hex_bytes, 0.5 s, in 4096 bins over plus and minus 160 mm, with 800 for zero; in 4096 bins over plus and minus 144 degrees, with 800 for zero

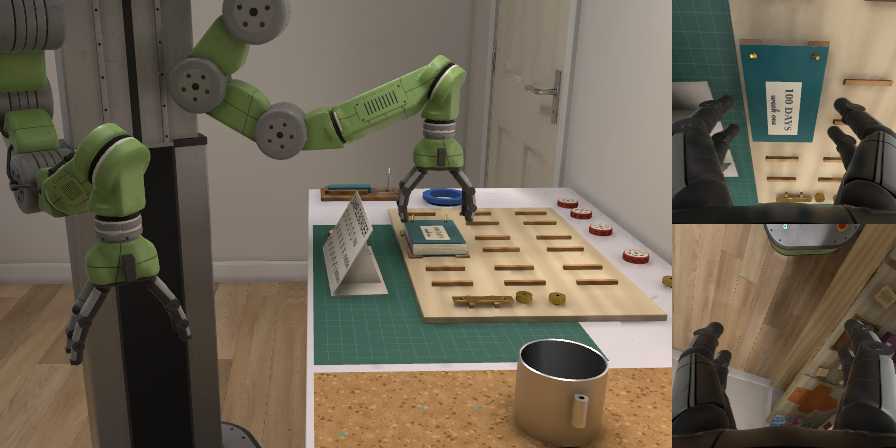R -286 460 906, 0 100 0, 88 0 47, 126, tips 18 -74 147, 18 74 147, -18 74 147, -18 -74 147. L 193 412 1342, 0 100 0, 100 0 3, 107, tips 18 62 147, 18 -61 147, -18 -62 147, -18 62 146. Base. Camera 490, 0 31 95, 100 0 0

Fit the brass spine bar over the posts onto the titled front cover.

80080080080080080000080080080080080080080080080080080080068086980480280176655C8007558018008A78018008A580180074C801800800800
